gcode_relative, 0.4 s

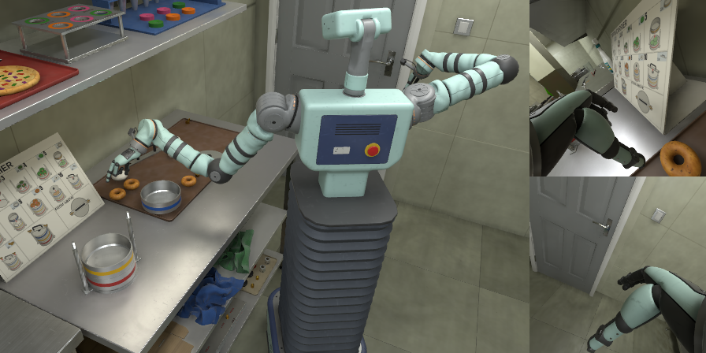R 458 -383 1168, 22 27 -94, 77 -63 0, 81, tips 13 -10 103, 18 89 104, 3 90 105. L 115 770 987, -3 33 -94, 81 -55 -22, 52, tips 13 4 104, 13 -83 105, 5 -36 63. Base. Camera -1177 403 1884, 81 -10 -57, -9 -99 4

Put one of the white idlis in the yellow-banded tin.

T2 G91 G1 X91.1 Y17.2 Z-17.4 A0.0 B-9.1 C-16.2 S52.0
